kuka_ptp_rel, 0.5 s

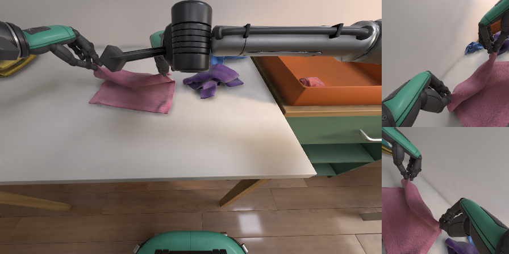R joints 121 27 -92 113 39 -68 78, 595 74 880, 39 14 -91, 85 33 42, 0, tips 17 42 124, 23 53 126, 6 50 125, -12 47 122, -28 49 109. L joints 64 78 -31 111 87 -42 0, 627 280 880, 37 -21 -91, -80 43 -42, 1, tips 15 -40 124, 21 -55 127, 2 -56 126, -12 -47 122, -27 -49 109. Torso joints 82. Base. Head 0 32. Camera 245 0 1089, 60 0 -80, 0 -100 0

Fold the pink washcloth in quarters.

R: PTP_REL {A1 -1.25, A2 1.27, A3 -0.51, A4 3.97, A5 -3.74, A6 -0.60, A7 2.30}
L: PTP_REL {A1 -4.96, A2 6.41, A3 0.58, A4 3.52, A5 4.32, A6 7.73, A7 -1.71}
L: GRIP(0.0)
